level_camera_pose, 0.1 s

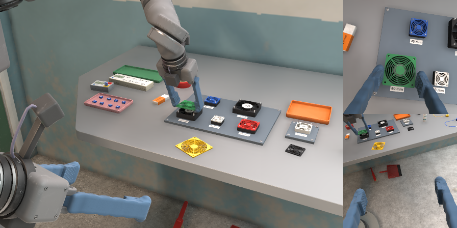R -100 344 424, 48 58 65, 81 -1 -59, 124. L 40 481 979, 21 91 37, 88 0 -48, 59. Camera 537, -1 47 88, 100 1 0
R475586356548558565581499441124 L510620495521591537588500452059

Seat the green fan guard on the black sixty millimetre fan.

L510620495521590538588500452050
